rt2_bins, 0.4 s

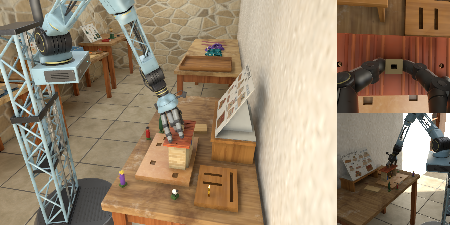R 645 -275 192, 42 -20 -89, -34 -94 5, 21, tips 0 -24 175, 30 106 172, 0 21 177, -30 100 175. Camera 485 -1308 789, 9 89 -45, 99 -11 -2

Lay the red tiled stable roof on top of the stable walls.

0 128 128 121 128 128 128 244 128 128 128 128 128 128 128 128 128 128 128 128
